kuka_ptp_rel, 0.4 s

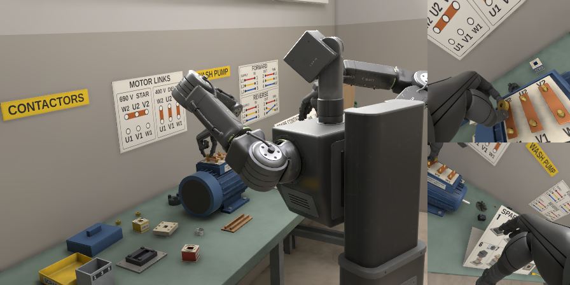R joints 170 74 -133 134 -84 81 -124, 382 -266 302, 0 0 -100, 100 0 0, 81, tips 13 -10 103, 18 89 104, 3 90 105, -11 90 102, -24 88 86. L joints 125 9 -124 88 91 -77 108, 578 53 200, 0 0 -100, -81 -59 0, 4, tips 11 -28 104, 14 -53 105, 6 -38 53, -9 -36 47, -18 -35 43. Torso joints 641. Base. Camera -686 822 599, 82 -52 -23, -55 -84 -7

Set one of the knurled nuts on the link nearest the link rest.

R: PTP_REL {A1 -0.08, A2 -0.08, A3 -0.02, A4 -0.01, A5 -0.04, A6 -0.09, A7 0.04}
L: PTP_REL {A1 -0.87, A2 12.49, A3 2.71, A4 9.19, A5 -7.47, A6 19.07, A7 -30.33}
L: GRIP(0.0)
L: SET_index({index_x -0.3, index_y 0.2, index_z 1.1})
